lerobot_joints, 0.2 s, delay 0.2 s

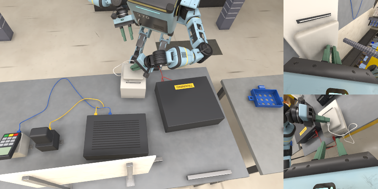R joints 142 33 -86 122 -95 66 84, 467 -8 251, 43 46 -78, 28 -89 -37, 34. L joints 108 35 -64 87 106 -72 -132, 584 78 154, 2 -70 -71, 1 -71 70, 8. Torso joints 343. Base. Camera 1233 359 1012, -50 -16 -85, -39 92 5
{"right_j1.pos": 142.1, "right_j2.pos": 33.1, "right_j3.pos": -85.7, "right_j4.pos": 121.9, "right_j5.pos": -95.2, "right_j6.pos": 66.0, "right_j7.pos": 84.5, "right_grip.pos": 31, "left_j1.pos": 108.0, "left_j2.pos": 35.3, "left_j3.pos": -64.5, "left_j4.pos": 87.0, "left_j5.pos": 106.3, "left_j6.pos": -72.2, "left_j7.pos": -131.5, "left_grip.pos": 7, "t1.pos": 343.0, "forward.pos": 0.0, "left.pos": 0.0, "turn_left.pos": 0.0}

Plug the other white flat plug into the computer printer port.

{"right_j1.pos": 140.2, "right_j2.pos": 29.9, "right_j3.pos": -81.7, "right_j4.pos": 118.0, "right_j5.pos": -89.2, "right_j6.pos": 60.5, "right_j7.pos": 91.6, "right_grip.pos": 31, "left_j1.pos": 111.4, "left_j2.pos": 39.5, "left_j3.pos": -62.1, "left_j4.pos": 95.4, "left_j5.pos": 108.2, "left_j6.pos": -71.6, "left_j7.pos": -122.6, "left_grip.pos": 0, "t1.pos": 342.4, "forward.pos": 0.1, "left.pos": 0.1, "turn_left.pos": 0.0}
